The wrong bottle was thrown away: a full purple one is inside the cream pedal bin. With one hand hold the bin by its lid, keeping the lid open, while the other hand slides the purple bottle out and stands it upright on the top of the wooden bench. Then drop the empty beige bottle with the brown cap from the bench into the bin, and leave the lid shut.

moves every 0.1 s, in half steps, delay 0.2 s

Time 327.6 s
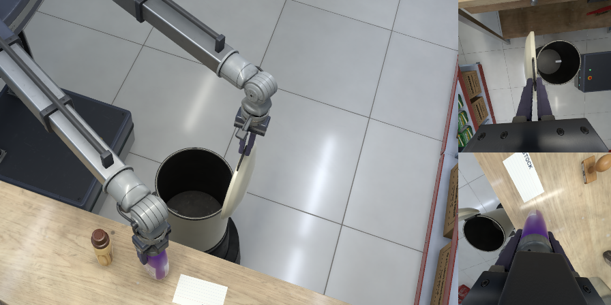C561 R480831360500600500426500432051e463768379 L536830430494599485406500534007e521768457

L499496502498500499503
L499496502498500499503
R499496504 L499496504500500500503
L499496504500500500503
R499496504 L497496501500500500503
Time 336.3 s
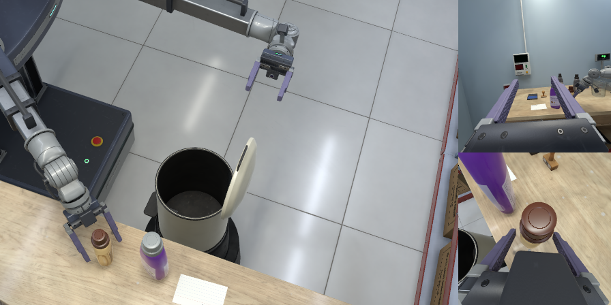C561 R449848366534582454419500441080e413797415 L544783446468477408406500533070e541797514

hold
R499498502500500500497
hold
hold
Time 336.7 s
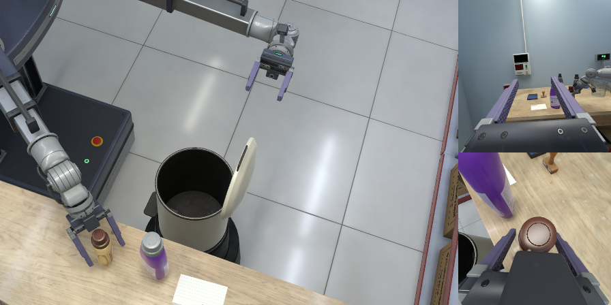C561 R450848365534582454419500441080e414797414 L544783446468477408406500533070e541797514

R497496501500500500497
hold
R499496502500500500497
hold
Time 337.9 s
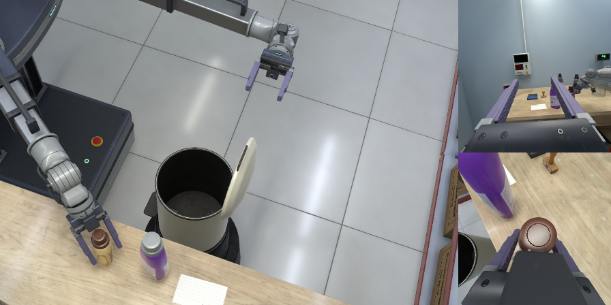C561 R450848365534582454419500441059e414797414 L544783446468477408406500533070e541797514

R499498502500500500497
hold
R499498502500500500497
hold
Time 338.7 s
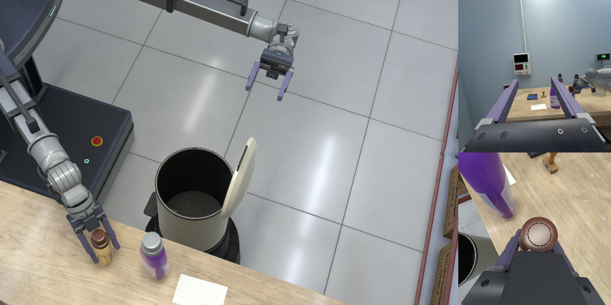C561 R450848364534582454419500441051e414797414 L544783446468477408406500533070e541797514

hold
hold
hold
R509478505488498492500
R522460516478496484500
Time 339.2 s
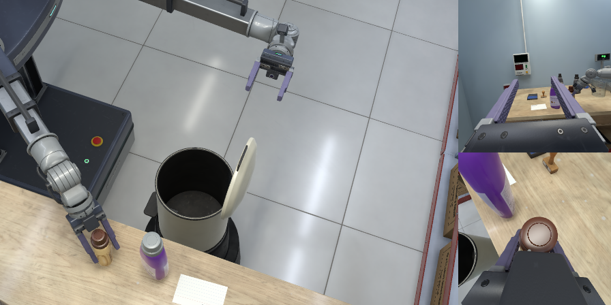C561 R450848364534582453419500441050e414797414 L544783446468477408406500533070e541797514

R544458543478490484500
R564468567482486490500
R575480581489482494500
R576490586496480499500
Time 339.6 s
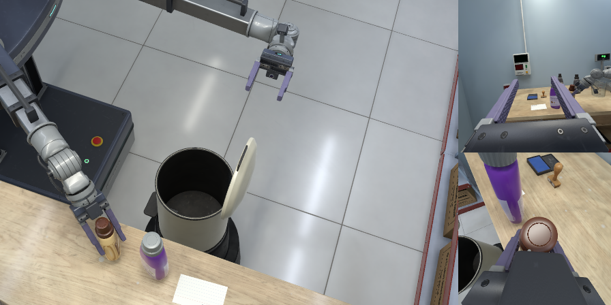C561 R458842372544572446423500437050e414797425 L544783446468477408406500533070e541797514

R573500587502480501500
R573506589505480504500
R572510591506480506500
R570512590506480508500
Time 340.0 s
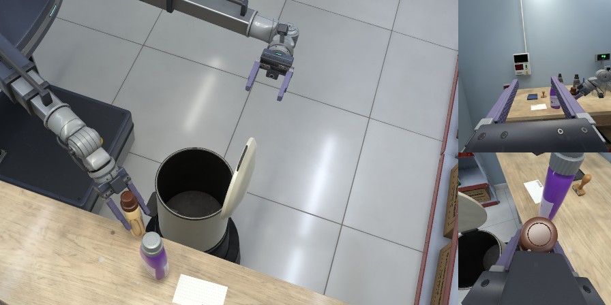C561 R474842391551572453433499426050e422797436 L544783446468477408406500533070e541797514

R570514590507480509500
R570512590508480507500
R568510590506480506500
R568508590506480506500
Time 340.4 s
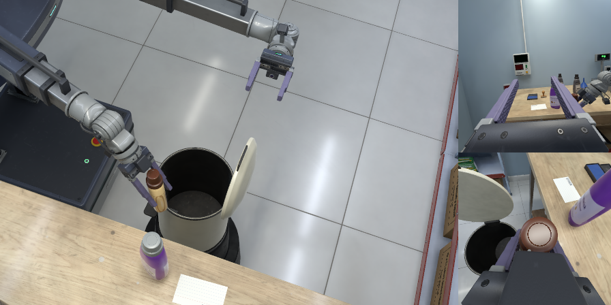C561 R486845407552576462442499418050e433797446 L544783446468477408406500533070e540797514

R568508591506480506500
R568508591506480506500
R566508591504480506500
R561506585504482506500
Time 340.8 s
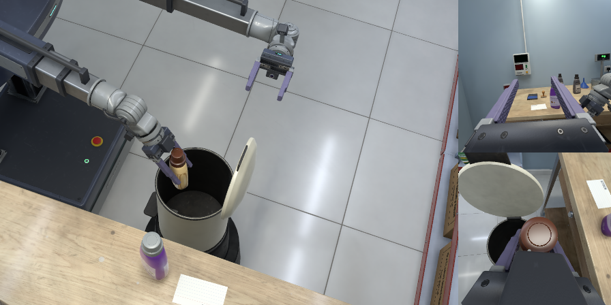C561 R500847426553580472454499411050e444797455 L544783446468477408406500533070e540797514

R540504556505488504500
R516500522
hold
hold
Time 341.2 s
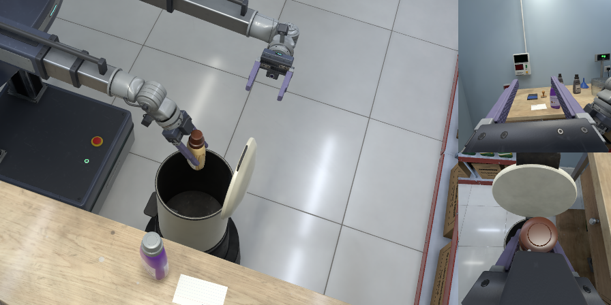C561 R509848437553582478462500408050e452797461 L544783446468477408406500533070e541797514

hold
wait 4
R498500499 L497498501
R498506499e500510500 L497506501e498510499
R500518500e500520500 L498518499e498520499
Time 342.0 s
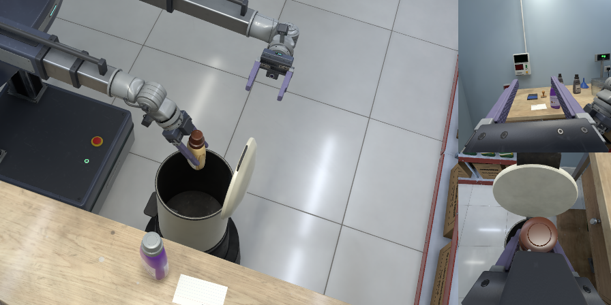C561 R508848437553582478462501408050e452797460 L544783446468477408406500533070e540797514

R499530502e502532501 L498530499e500532500
R499540502e502542501 L500540500e500542500
R497550501e504546499 L499548502e499546502
R498558499e508548496 L499558502e499548502
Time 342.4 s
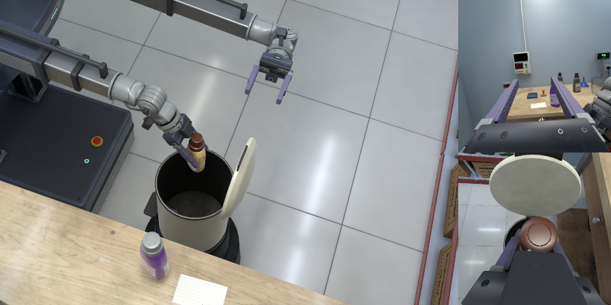C561 R508854437553582478462501408050e452803460 L544789446468477408406500533070e540803514

R500558500e508548496 L497558501e499548502
R500556500e504548499 L497554501e499548502
R499552502e502548501 L497550501e500548500
R497554501e502548501 L497552501e500548500
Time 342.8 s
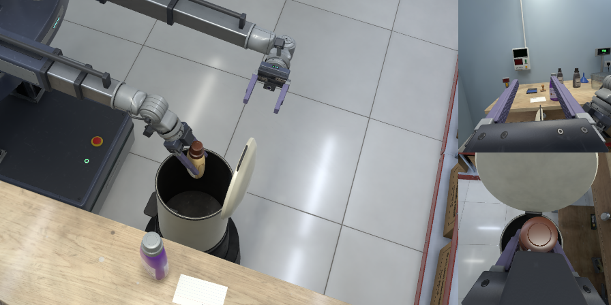C561 R508865437552583479462501408050e453813460 L544800446468479408406500533070e540813514

R497554501e502548501 L500550500e500548500
R500554500e502548501 L500550500e500548500
R500552500e502548501 L499550502e500548500
R500552500e500548500 L497548501e497548501
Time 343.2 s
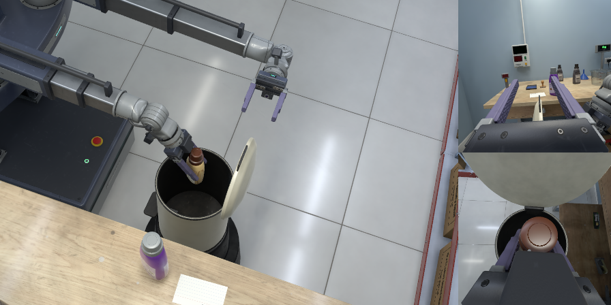C561 R508876437552583479462500408050e453823460 L544811446468479408406500533070e541823514

R497554501e502548501 L497550501e497548501
R497552501e500548500 L498550499e500548500
R497554501e502548501 L499552502e500548500
R500552500e502548501 L499550502e500548500
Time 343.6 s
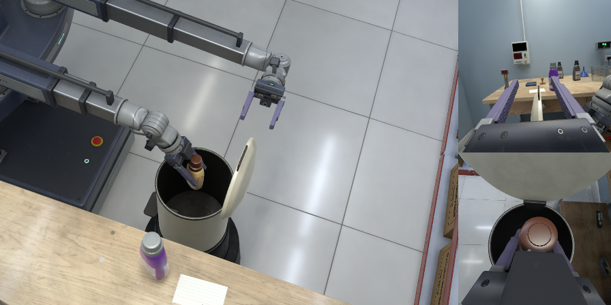C561 R508885437552583479462500408050e453833460 L544820446468479408406500533070e540833514

R500552500e503548499 L499550502e500548500
R500554500e503548499 L498550499e498548499
R497554501e502548501 L498550499e498548499
R497548501e499548502 L498546499e498548499
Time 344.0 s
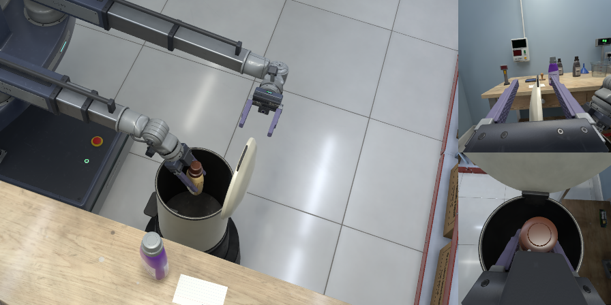C561 R508896437552583479462501408050e453843460 L544831446468479408406500533070e541843514

R499540502e492548504 L499536502e498548499
R500528500e495534502 L499524502e498534499
Re497518501 L499512502e498518499
R498500499 L497500501e498502499
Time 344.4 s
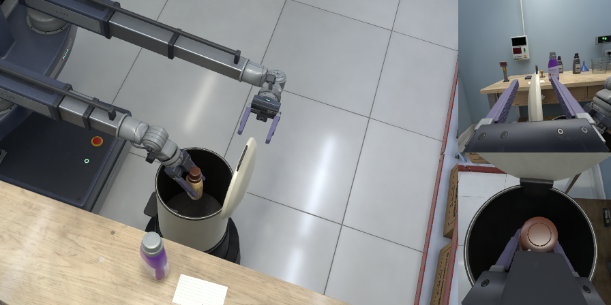C561 R508903437553582478462501408050e452852460 L544838446468477408406500533070e541852514

hold
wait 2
R499498502498500499530
hold
hold
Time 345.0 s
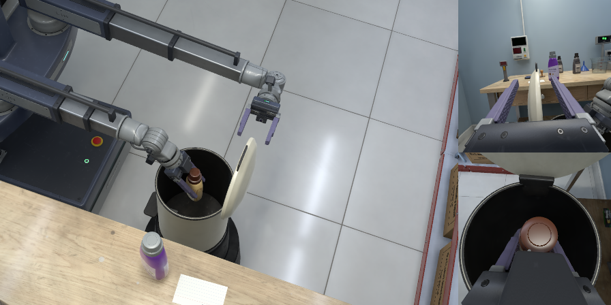C561 R508904437553582478462501408050e452852460 L544838446468477408406500533070e540852514

R498498499500500500500
hold
hold
hold
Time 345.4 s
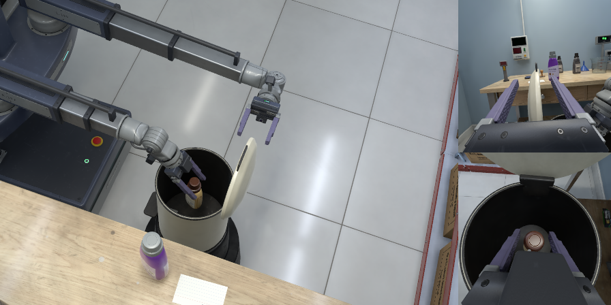C561 R508904437553582478462500408074e452852460 L544838446468477408406500533070e540852514

hold
R501494498499500496500
R500476481495504483500
R498456463491508471500
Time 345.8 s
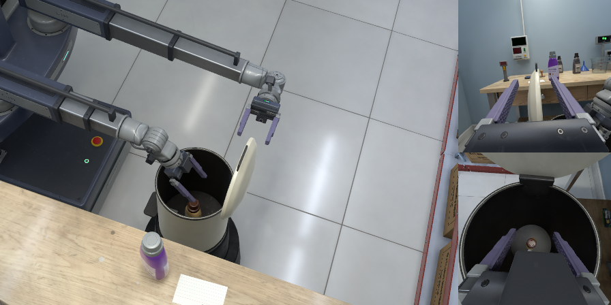C561 R508904437553582478462500408080e452852460 L544838446468477408406500533070e540852514

R491444454489514464500
R484440454492516463500
R471442450498518463500
R461448448504520465500
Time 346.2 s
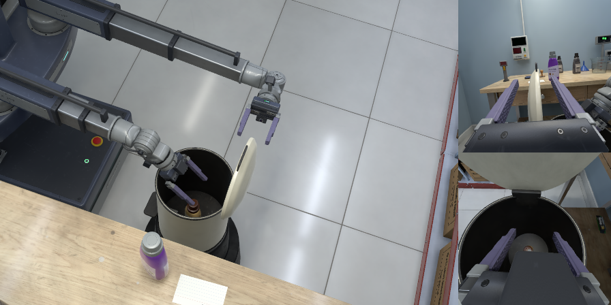C561 R508896430566569470456503410080e442852459 L544838446468477408406500533070e540852514

R449456446509524467500
R442462448512526470500 L494502500501500496494
R437468449516528474500 L474520495504500482500
R437474450517528474500 L451534494507500468500
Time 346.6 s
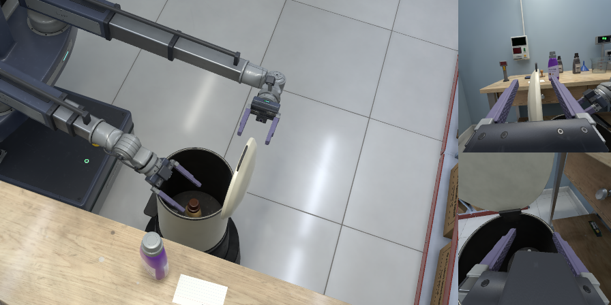C561 R500886419575554462446518418080e429852455 L544838446468477408406500533070e540852514

R437476450519526475500 L436538497505498461500
R439478456521526476500 L432530506501498460500
R446478462519524475500 L428524511497498459494
R452478466520524473500 L426516512493498459500
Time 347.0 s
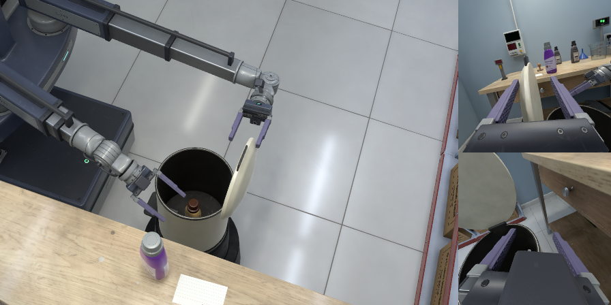C561 R486881408576546454436541435080e418852452 L533845446465488407408522532064e531852514

R461474474520522473500 L425512514490498461500
R467476480517518474500 L424514512492498461504
R480484491510512482500 L425514508492498461500
L428508507489498460521
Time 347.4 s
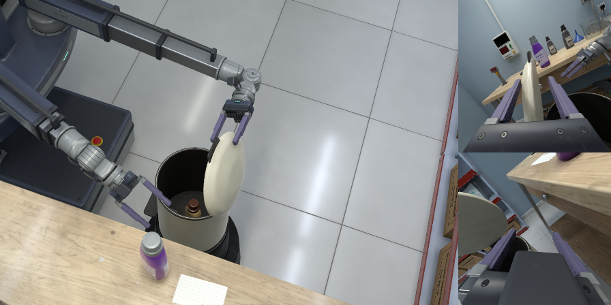C561 R478877403576540449436559450080e411852451 L520848448464493407416546529058e517852517

L434500502486498461500
L434500500485498463521
R500498500 L428510500490498461500
L420524506497496459500
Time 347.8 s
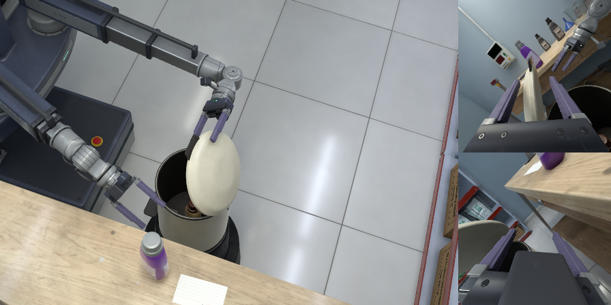C561 R476876402576538448437564455080e410852451 L506849448465495407431569523072e504852518

L416532509501496460500
L420538510506496460500
L436548507509498461500
L447558505515502463500
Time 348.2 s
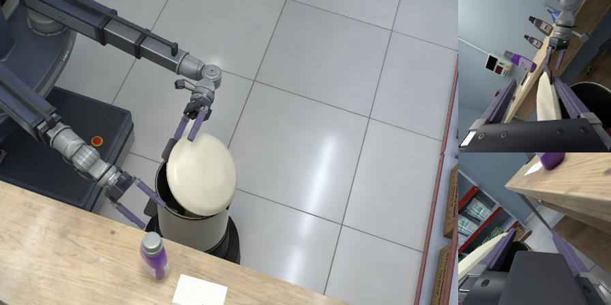C561 R476876402576538448437564455080e410852451 L490854449467503406452586520080e487852521

L460564505519504464500
L466566507521504465500
L471566505521504465500
L475564506522506467500
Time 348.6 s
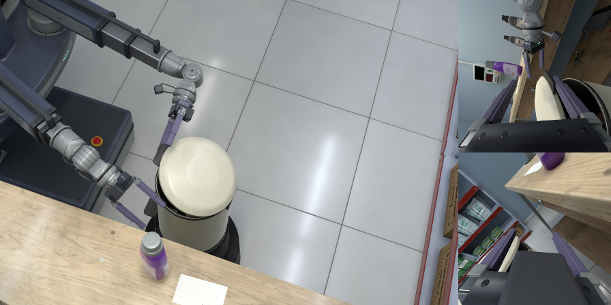C561 R476876402576538448437563455080e410852451 L479868450469525408479592532080e477852521

L482560510521506469500
L488552523519504475500
L496528547512502485500
L507502570501500496500
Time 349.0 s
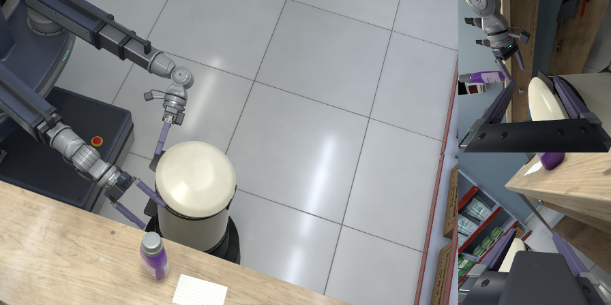C561 R476876402576538448437563455080e410852451 L475880452474544414500589546080e470852520

L517474580489498507500
R499498502500500500500 L522454577480494514500
L525438581473492516500
L522438577474492514500
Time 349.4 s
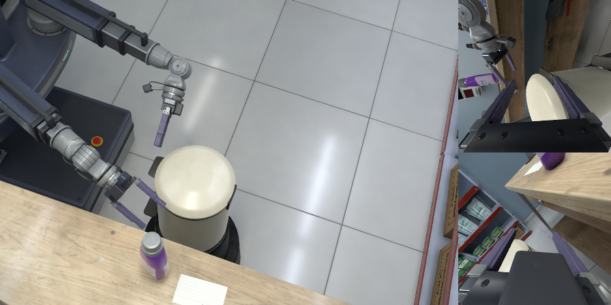C561 R476876402576538448438564455080e410852451 L477877467474539412497591541080e471852534

L512458551482496509500
hold
hold
hold
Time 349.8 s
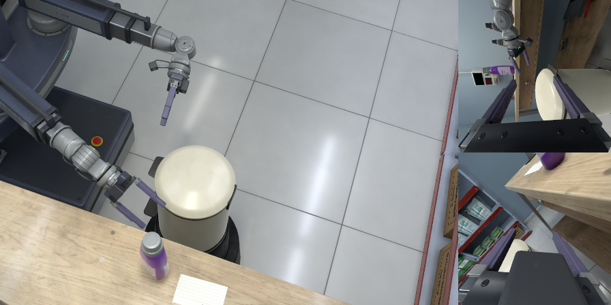C561 R476876402576538448438564455080e410852451 L479868477475526407490595529080e472852545

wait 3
R502500501 L502500501
hold
hold
L500498500
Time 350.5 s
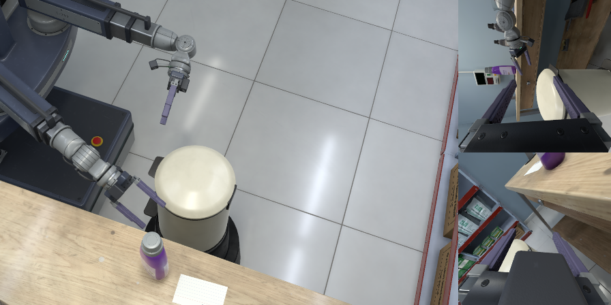C561 R477876402576538448437563455080e410852451 L480868477475526407490595529080e472852545

hold
hold
hold
hold
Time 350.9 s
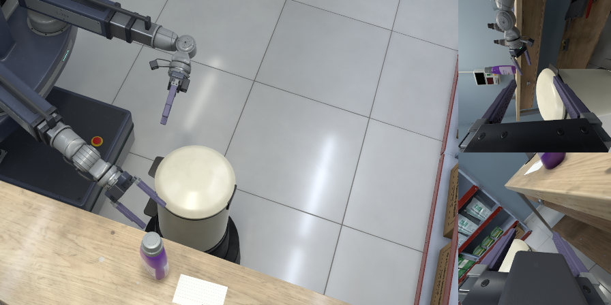C561 R477876402576538448437563455080e410852451 L480868477475526407490595529080e472852545

hold
hold
hold
hold
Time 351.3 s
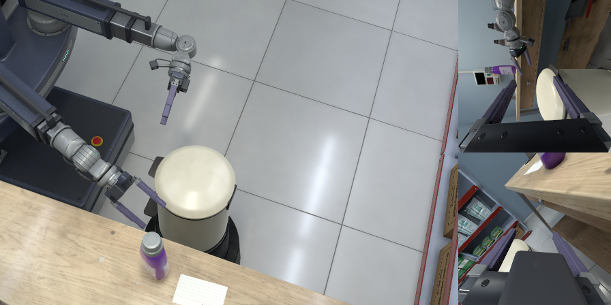C561 R477876402576538448437563455080e410852451 L480868477475526407490595529080e472852545

done
